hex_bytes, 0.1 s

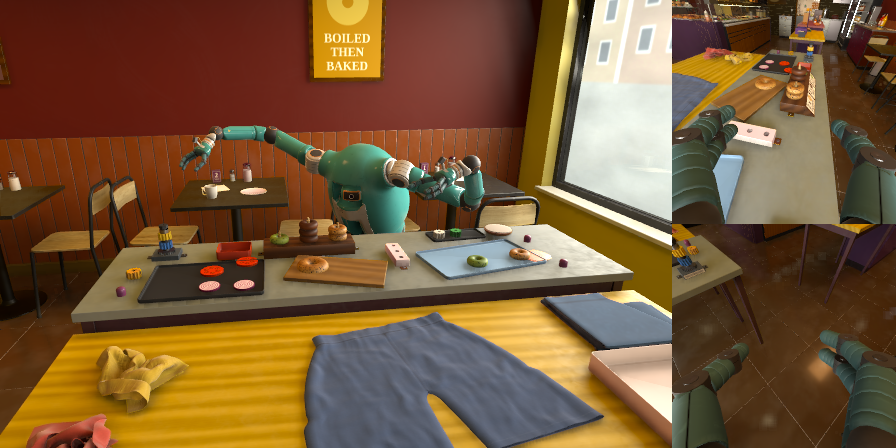R -715 453 2147, -44 61 -66, -85 -4 53, 79, tips 0 -48 146, 12 47 147, -12 48 147. L 316 434 1638, -88 34 -32, -34 1 94, 106, tips 0 62 146, 12 -61 147, -12 -61 147. Base. Camera 1514, 0 33 94, 100 0 0

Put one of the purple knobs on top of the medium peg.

82F8037D981A8308255F580080080080080080080080080078674E7888C57CD7DC47F8007E98008008277FF8008277FF800800800
